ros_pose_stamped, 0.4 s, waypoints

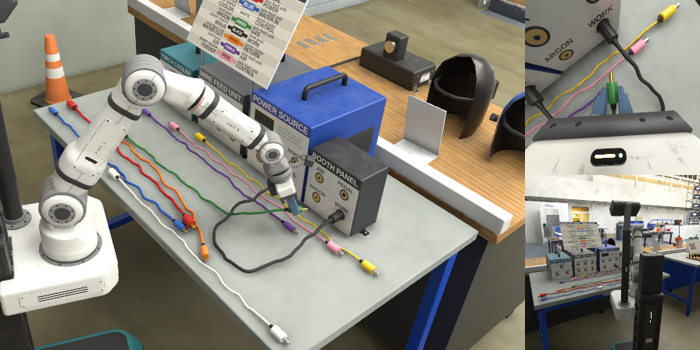R 666 -121 101, 38 -10 -92, -23 -97 1, 17. Base. Camera 35 -1289 1162, 33 74 -59, 93 -36 7
pose: {position: {x: 0.6663, y: -0.1209, z: 0.1012}, orientation: {x: 0.973, y: -0.110, z: 0.199, w: 0.027}}
gripper: {position: 0.0174}
base: {forward: 0.0000, left: 0.0000, turn_left: 0.000}

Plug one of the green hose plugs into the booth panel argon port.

pose: {position: {x: 0.6987, y: -0.0806, z: 0.1063}, orientation: {x: 0.971, y: 0.133, z: 0.198, w: -0.026}}
gripper: {position: 0.0004}
